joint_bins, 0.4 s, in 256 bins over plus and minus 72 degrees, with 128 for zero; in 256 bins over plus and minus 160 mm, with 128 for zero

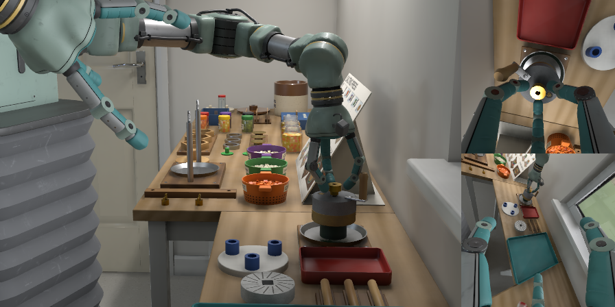R joints 55 44 -19 122 -112 98 -131, 455 -126 1199, 27 81 -51, 96 -27 8, 142, tips 0 -82 147, 71 41 147, -71 41 147. L joints 82 65 -90 93 -124 92 -115, 510 429 946, 12 -1 -99, -44 -90 -4, 34, tips 0 25 147, 22 -12 147, -21 -12 147. Torso joints 415. Base. Camera 881 -715 1277, -45 87 -22, 89 46 -1

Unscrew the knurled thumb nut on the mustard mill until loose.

128 128 128 128 128 128 128 255 128 128 128 128 128 128 128 128 128 134 125 120 123 133 129 63 58 128 126 128 127 129 128 129 129 128 128 128 128 128
